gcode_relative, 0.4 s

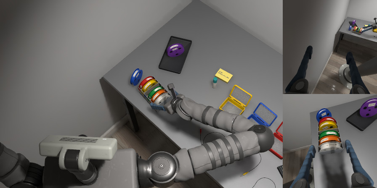R 479 -266 84, 60 40 -69, 56 -83 0, 110. L 165 507 361, 76 -39 -52, -51 -86 -10, 124. Camera -296 -277 1594, 47 7 -88, -6 -99 -11

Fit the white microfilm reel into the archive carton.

T1 G91 G1 X-1.2 Y-1.0 Z42.6
